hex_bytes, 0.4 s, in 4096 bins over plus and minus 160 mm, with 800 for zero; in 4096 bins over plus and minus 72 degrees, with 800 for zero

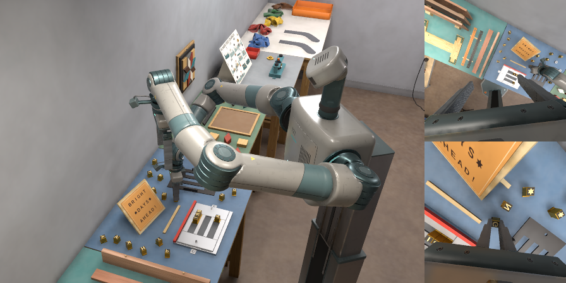R -131 1331 1454, 1 100 0, -23 0 97, 19. L -132 815 1095, 0 100 0, -26 0 96, 128. Base. Camera 1359, 2 57 82, 100 -3 0

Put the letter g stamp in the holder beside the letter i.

7F67FB734800800800FF7800800800800800800000800800800
